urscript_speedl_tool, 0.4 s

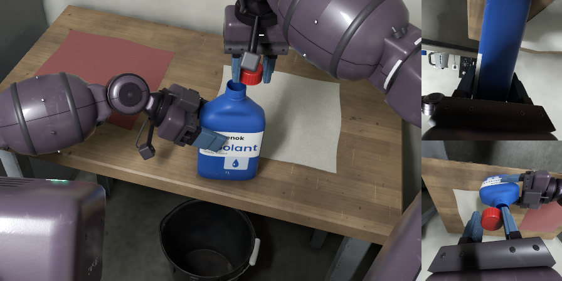R 91 500 618, 1 100 0, -100 1 -2, 38. L 45 643 623, 91 41 -3, 3 1 100, 57. Camera 1519, 4 73 68, 100 -5 0

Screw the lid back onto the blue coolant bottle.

speedl(in_tool([-0.006, 0.035, 0.011, 0.00, -0.01, 0.00]), a=5) # right
rq_move(173) # right
speedl(in_tool([0.000, 0.000, 0.000, 0.00, 0.00, 0.00]), a=5) # left
rq_move(118) # left
